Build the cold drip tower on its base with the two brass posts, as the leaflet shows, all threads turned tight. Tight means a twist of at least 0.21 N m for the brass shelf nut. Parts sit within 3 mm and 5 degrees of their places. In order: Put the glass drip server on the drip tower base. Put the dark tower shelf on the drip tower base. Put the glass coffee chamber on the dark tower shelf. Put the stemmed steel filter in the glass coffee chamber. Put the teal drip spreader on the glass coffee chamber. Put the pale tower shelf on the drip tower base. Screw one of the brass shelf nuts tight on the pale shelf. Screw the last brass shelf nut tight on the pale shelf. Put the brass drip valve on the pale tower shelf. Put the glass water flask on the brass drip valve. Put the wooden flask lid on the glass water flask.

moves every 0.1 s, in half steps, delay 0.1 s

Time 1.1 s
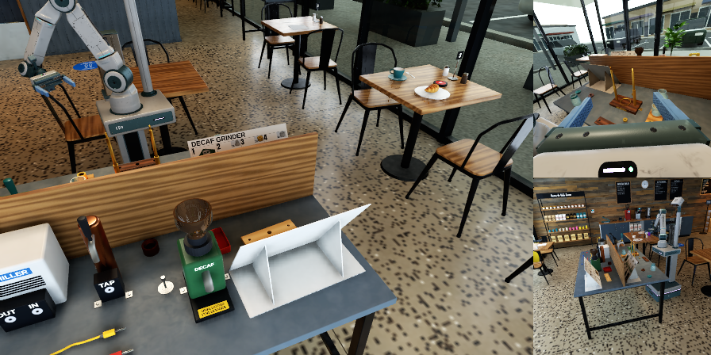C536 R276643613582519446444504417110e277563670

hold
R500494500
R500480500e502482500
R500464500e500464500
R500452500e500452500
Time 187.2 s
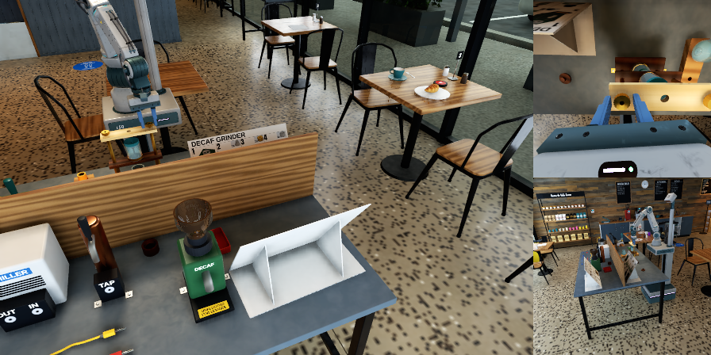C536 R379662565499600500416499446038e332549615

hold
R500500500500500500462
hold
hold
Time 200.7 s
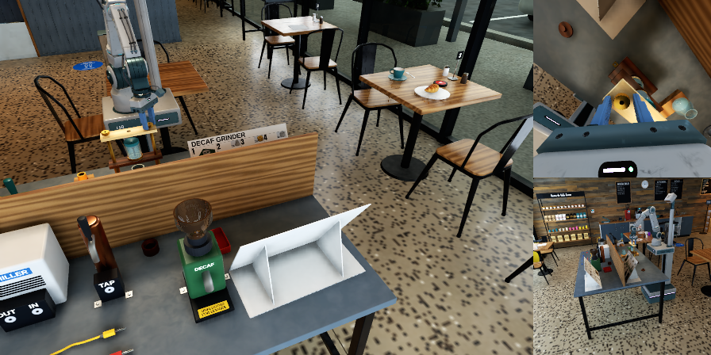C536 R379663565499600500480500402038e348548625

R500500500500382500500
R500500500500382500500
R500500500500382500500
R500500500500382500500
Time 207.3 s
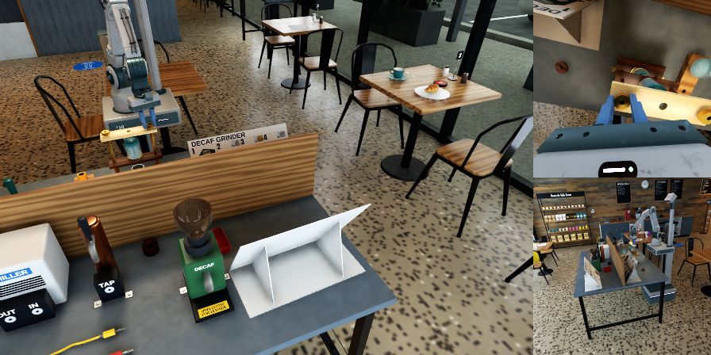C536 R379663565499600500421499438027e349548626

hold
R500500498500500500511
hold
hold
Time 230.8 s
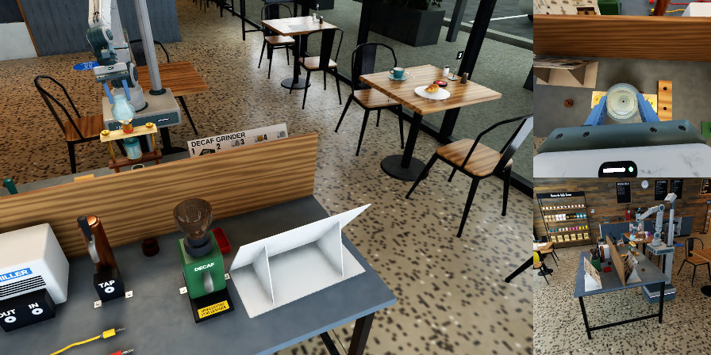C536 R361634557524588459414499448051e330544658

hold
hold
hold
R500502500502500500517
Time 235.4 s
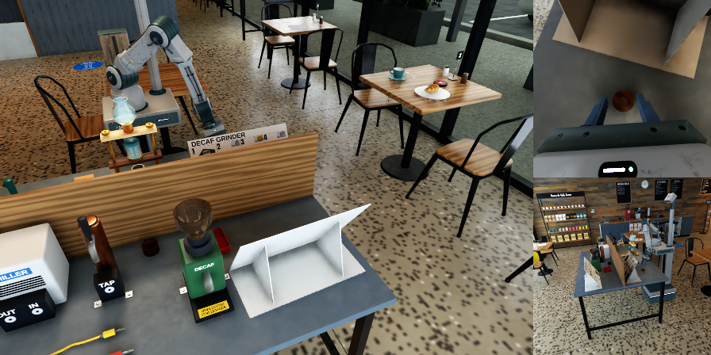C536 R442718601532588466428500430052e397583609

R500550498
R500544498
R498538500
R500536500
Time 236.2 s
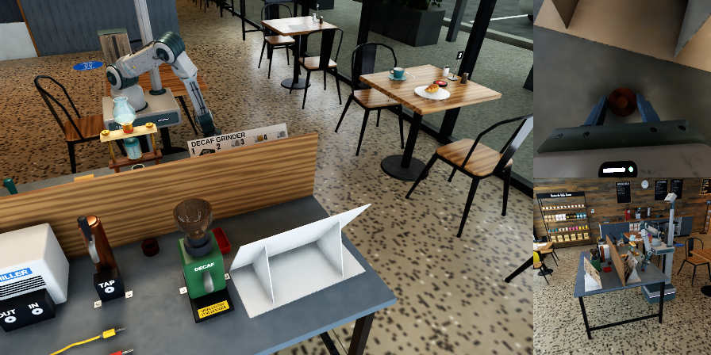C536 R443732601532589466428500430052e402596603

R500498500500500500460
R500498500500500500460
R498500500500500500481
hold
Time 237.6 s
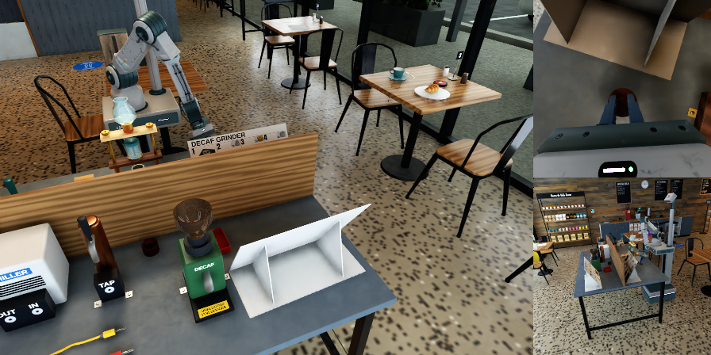C536 R429712592534589468432499427018e385576602

R436412466500486500500
R436408470500488500500
R440406474
R442404476500496500500
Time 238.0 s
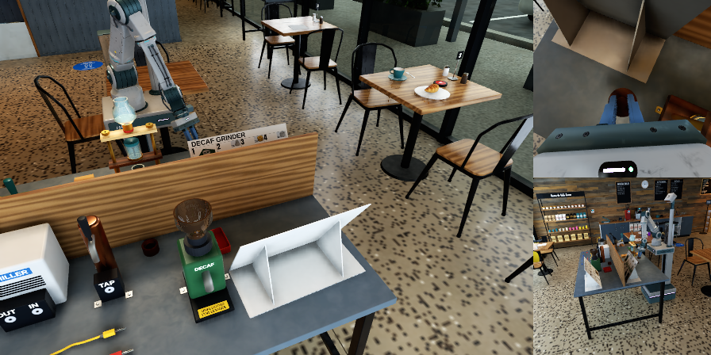C536 R416694585537589471440499420018e363559607

R444402478
R444400480
R446400484
R446398486500502500500
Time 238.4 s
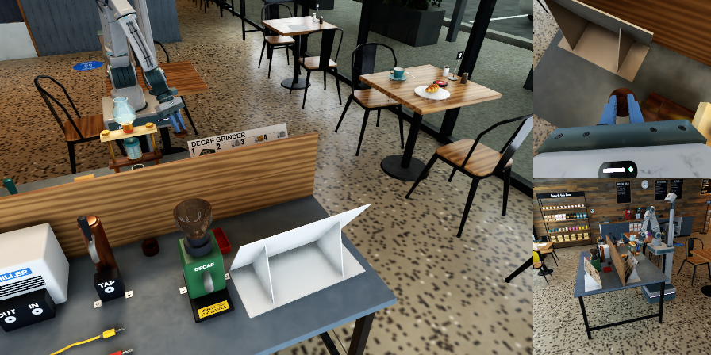C536 R404674581537589472441499419018e345547625

R448398486500504500500
R448398488500506500500
R446398486502508500500
R446398486500508500500
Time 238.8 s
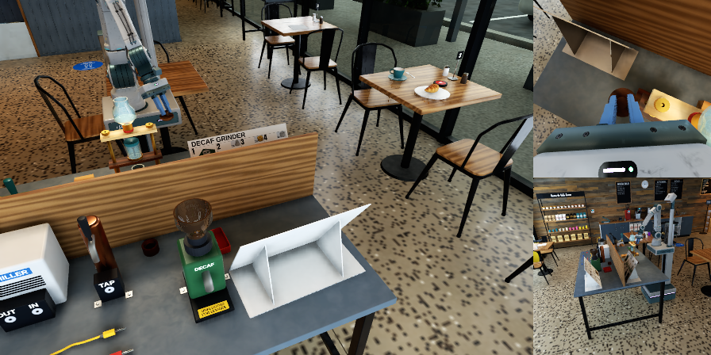C536 R393653578536589471439499421018e333543649

R442400484500510502500
R438402482500512502500e492510572
R432408476500516500500e500512560
R426416474500522500500e502510546
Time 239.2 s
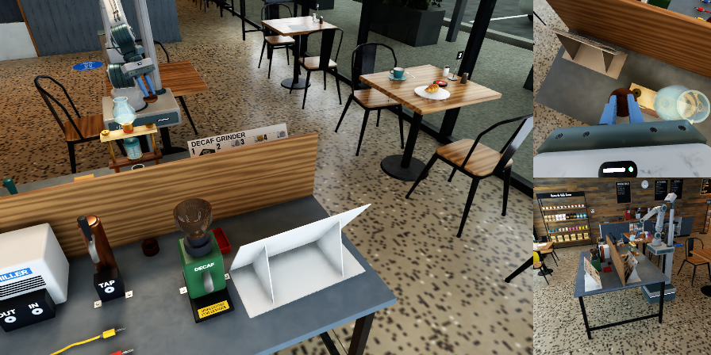C536 R381632575534589469433499425018e328545666

R416436468500530500500e506508530
R410460464500534500500
R418492466500530500500
R436514472500522500500
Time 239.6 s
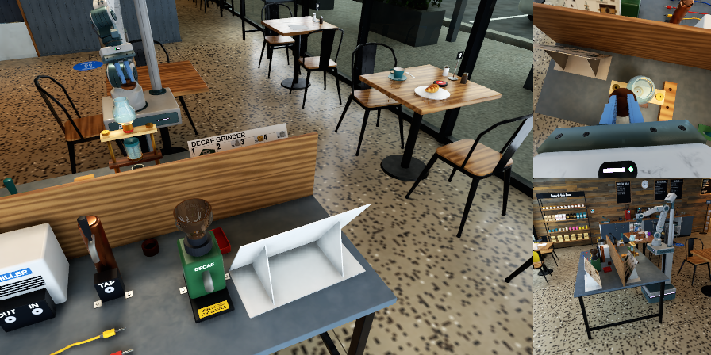C536 R365619569527589463420499439018e329546674

R462518484500512500500
hold
hold
hold
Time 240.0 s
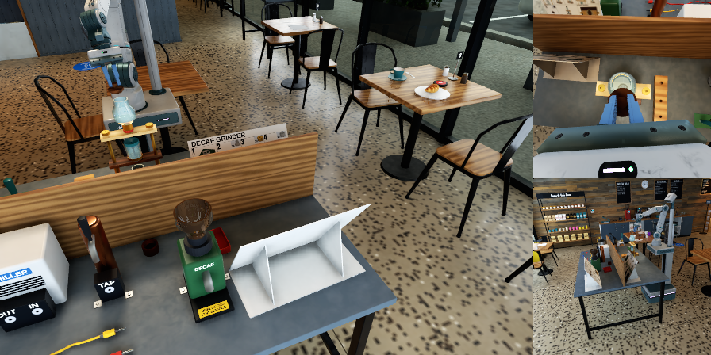C536 R356621565524589460415499448018e330546673

hold
hold
R512504482
R522508464
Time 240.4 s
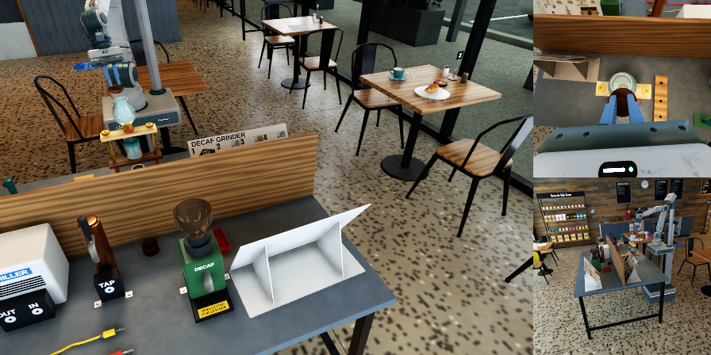C536 R356621565524589460415499448018e330546673

R528510452
R524510458
R514510476
R506512492
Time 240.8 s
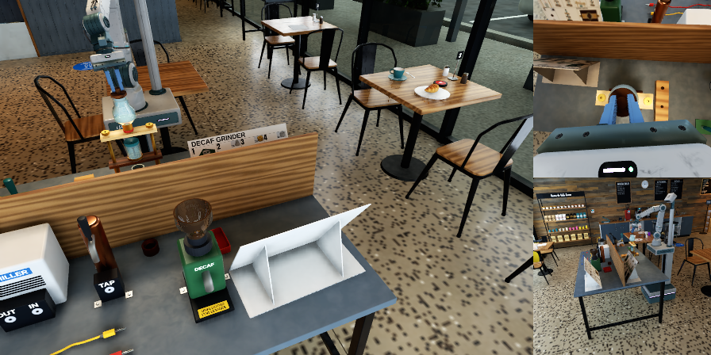C536 R361623557523589461415499448018e331544663

R500516500
R498518502
R496514502
R498506500
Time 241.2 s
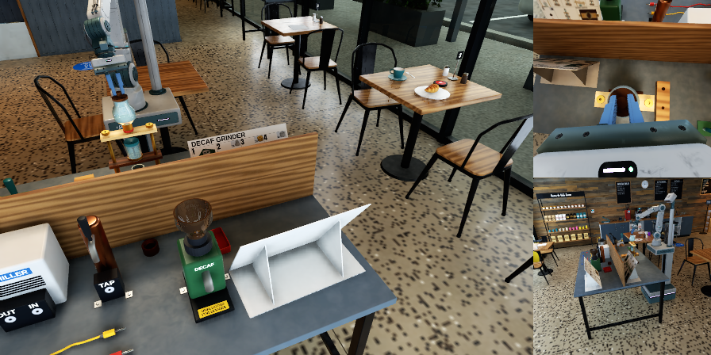C536 R361627557524589460415499448018e331544661

hold
hold
R500500500500502500517
hold
R500500500500500500500
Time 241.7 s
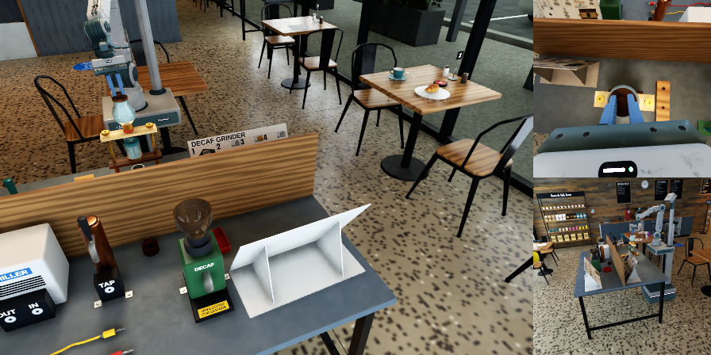C536 R361627557523589460415499448030e331544661

hold
hold
hold
R500476500
R498454500
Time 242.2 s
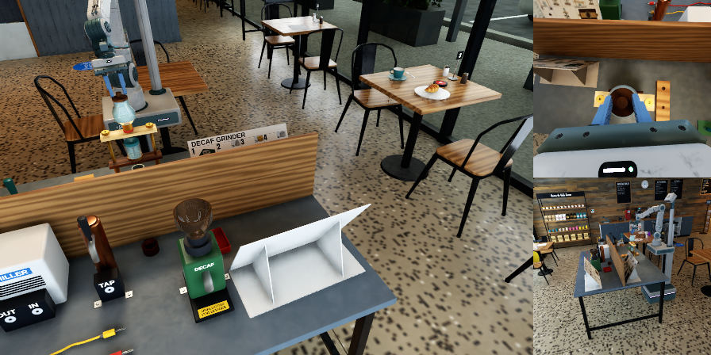C536 R361627557523589460415499448035e331544661

R488442502
R476444504
R452442504
R428442508
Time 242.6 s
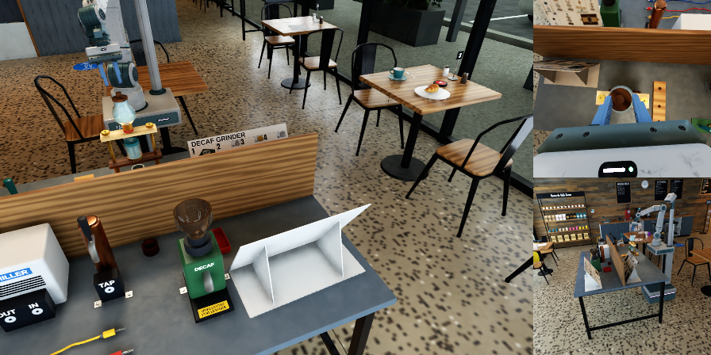C536 R358615557523589460415499448035e331544665

R416442510
R416444510
R428452508
R442462508
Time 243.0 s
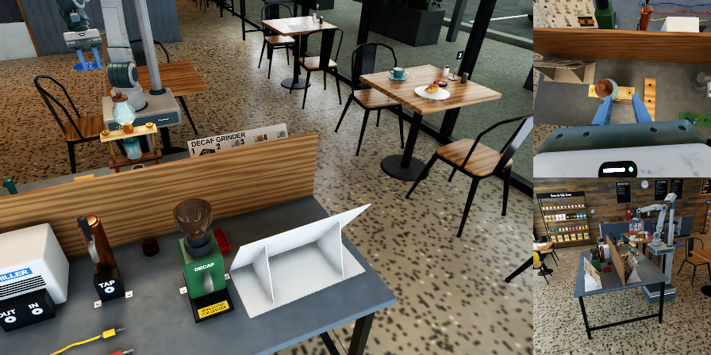C536 R341603559524589460414500448035e330545669

R468478504
R488492500
hold
hold
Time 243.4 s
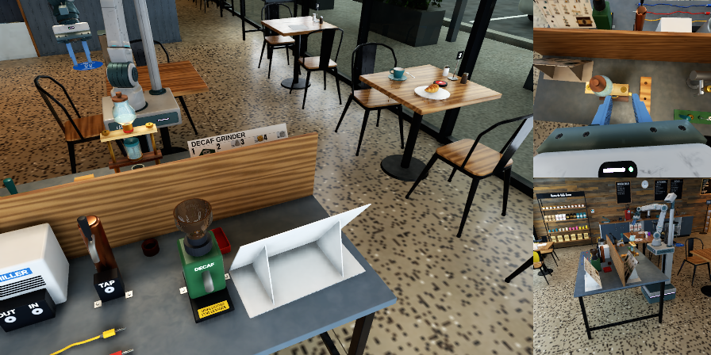C536 R336599560524589460415500448035e330545670

hold
hold
hold
hold
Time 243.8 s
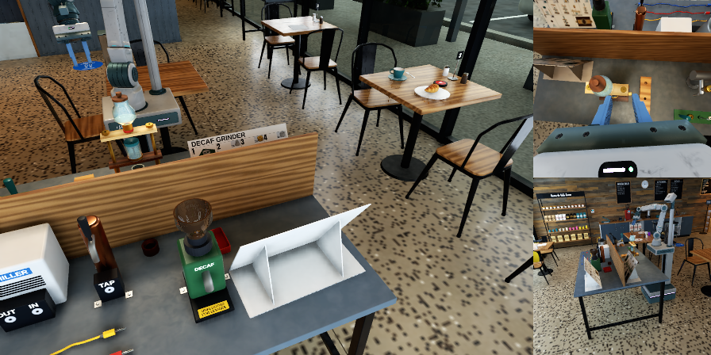C536 R336599559523589460414500448035e330545670

hold
hold
hold
hold
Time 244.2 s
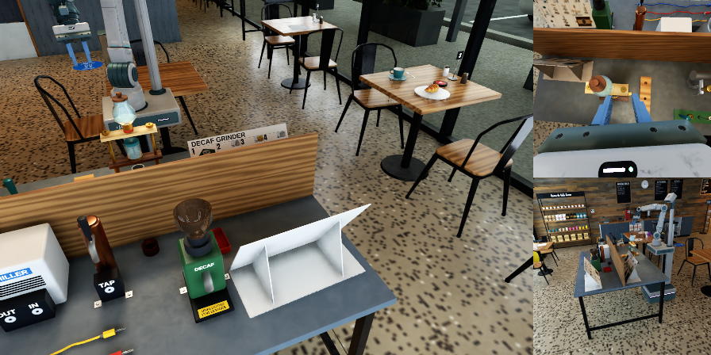C536 R336599560523589460414500448035e330545670

done
